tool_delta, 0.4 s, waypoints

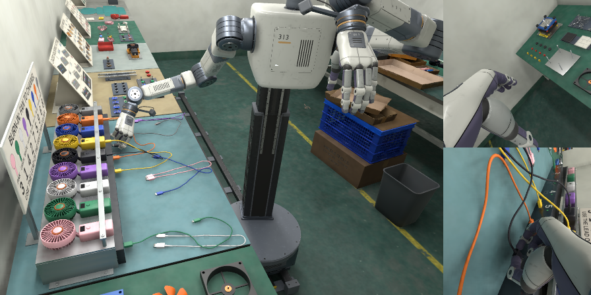R -400 774 1190, -56 82 -15, 35 6 -94, 4, tips 18 33 106, 18 60 108, 6 45 63, -10 43 55, -22 42 50. L 276 293 691, 0 100 0, -4 0 100, 96, tips 15 12 123, 21 -106 124, 4 -106 125, -13 -107 122, -28 -104 102. Base. Camera 791, 3 54 84, 100 -5 0

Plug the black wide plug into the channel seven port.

R497500502500500500496t500507497i502492496m500499500r500500500l501499501 L500500500 B500500500
